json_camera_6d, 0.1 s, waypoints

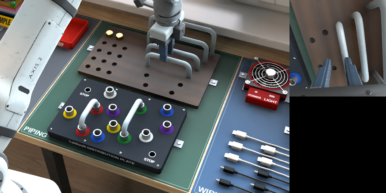R 61 -120 1257, 1 67 74, 49 -65 58, 25. Camera 939, -1 -67 -74
{"arm": {"position": [0.061, -0.120, 1.257], "rotation": [-0.874, -0.354, 0.334, 0.486, -0.654, 0.580], "gripper": 0.025}}

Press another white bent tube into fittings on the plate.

{"arm": {"position": [0.068, -0.128, 1.270], "rotation": [-0.920, -0.284, 0.271, 0.392, -0.687, 0.611], "gripper": 0.025}}
